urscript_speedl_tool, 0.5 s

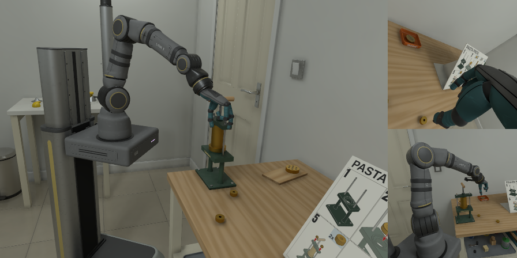R 94 236 809, 8 99 -10, 79 -12 -60, 32, tips 12 9 105, 13 70 105, 5 37 62. Base. Camera 503, 1 30 95, 100 -5 0

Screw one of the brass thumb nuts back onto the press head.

speedl(in_tool([-0.076, 0.035, 0.187, 0.09, 0.06, -0.60]), a=5)
rq_move(152)
set_thumb([0.000, 0.000, 0.000])
set_index([0.000, 0.000, 0.000])
set_middle([0.000, 0.000, 0.000])
set_base([0.000, 0.000, 0.000])
